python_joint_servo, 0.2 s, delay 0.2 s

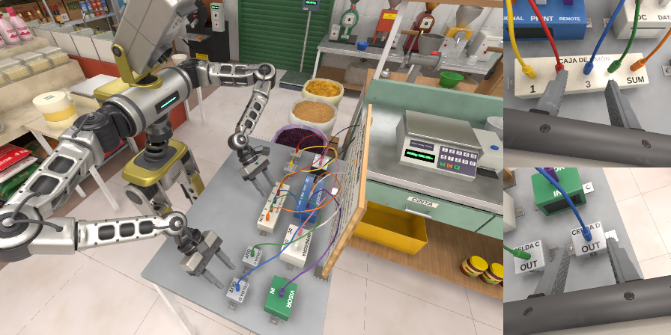R joints 84 74 -113 121 23 -49 83, 475 -327 83, 70 -6 -71, -8 -100 0, 48. L joints 93 21 -120 113 30 -62 103, 475 17 89, 67 -20 -72, -28 -96 0, 48. Torso joints 467. Base. Camera 638 -545 747, -28 67 -69, 92 39 1
right.servo_j([1.463, 1.299, -1.969, 2.105, 0.408, -0.854, 1.443])
right.gripper.move(0.048)
left.servo_j([1.626, 0.362, -2.099, 1.979, 0.527, -1.087, 1.793])
left.gripper.move(0.048)
torso.move(0.467)
base.move(0.000, 0.000, 0.000)

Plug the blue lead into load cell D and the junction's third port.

right.servo_j([1.611, 1.499, -1.926, 2.294, 0.709, -0.801, 1.012])
right.gripper.move(0.070)
left.servo_j([1.735, 0.368, -1.998, 2.244, 0.713, -1.446, 1.998])
left.gripper.move(0.070)
torso.move(0.469)
